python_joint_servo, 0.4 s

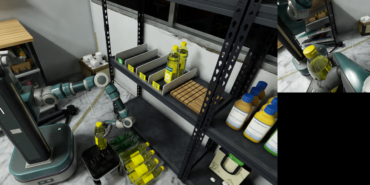R joints -1 104 -126 82 23 97 40, -113 -433 379, -33 75 -57, 92 39 -1, 60, tips 12 13 124, 20 88 126, 4 90 125, -13 87 122, -27 87 109. Torso joints 137. Base. Camera -889 -469 1360, 74 -22 -64, -27 -96 1
arm.servo_j([-0.021, 1.823, -2.208, 1.425, 0.398, 1.694, 0.699])
arm.gripper.move(0.060)
arm.move_thumb(0.012, 0.013, 0.124)
arm.move_index(0.020, 0.088, 0.126)
arm.move_middle(0.004, 0.090, 0.125)
arm.move_ring(-0.013, 0.087, 0.122)
arm.move_little(-0.027, 0.087, 0.109)
torso.move(0.137)
base.move(0.000, 0.000, 0.000)

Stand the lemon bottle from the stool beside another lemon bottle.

arm.servo_j([-0.089, 1.994, -1.820, 1.443, 0.061, 1.659, 0.861])
arm.gripper.move(0.045)
arm.move_thumb(0.019, 0.050, 0.115)
arm.move_index(0.020, 0.068, 0.124)
arm.move_middle(0.005, 0.075, 0.123)
arm.move_ring(-0.012, 0.083, 0.121)
arm.move_little(-0.028, 0.086, 0.109)
